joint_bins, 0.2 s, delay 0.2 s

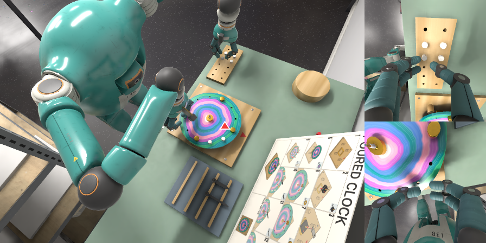R joints 112 56 -68 124 -82 92 18, 388 -72 911, 0 2 -100, -26 -97 -2, 15, tips 0 -16 129, 12 15 130, -12 16 130. L joints 107 91 -74 127 -79 84 57, 407 267 901, -1 0 -100, 100 -7 -1, 17, tips 0 18 146, 12 -17 147, -12 -16 146. Torso joints 389. Base. Camera 605 -329 1594, -27 33 -90, 88 46 -10

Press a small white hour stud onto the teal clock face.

125 127 126 128 123 126 128 32 128 128 128 128 128 128 128 128 128 125 127 127 128 125 125 129 34 128 128 128 128 128 128 128 128 128 128 128 128 128
